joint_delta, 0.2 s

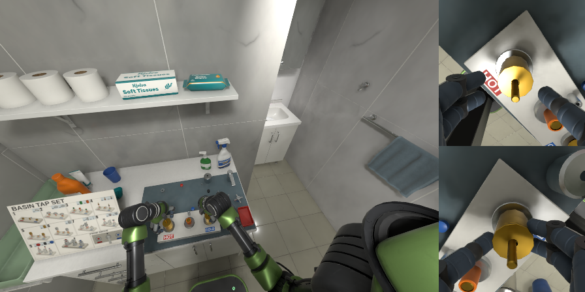R joints -29 -7 118 8 -71 168, 422 -19 1008, 0 0 -100, -76 -65 0, 31, tips 0 -25 144, 12 23 146, -12 24 146. L joints 4 -11 125 29 -86 137, 422 190 1030, -1 0 -100, 71 -71 -1, 55, tips 0 37 145, 12 -36 147, -12 -36 146. Torso joints 781. Base. Camera 113 -16 1792, 71 -14 -69, -19 -98 0

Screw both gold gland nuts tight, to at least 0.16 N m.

R500499500500503500485t500527489i500480493m500480493 L480486514430559615499t500500500i500500500m500500500 B500500500
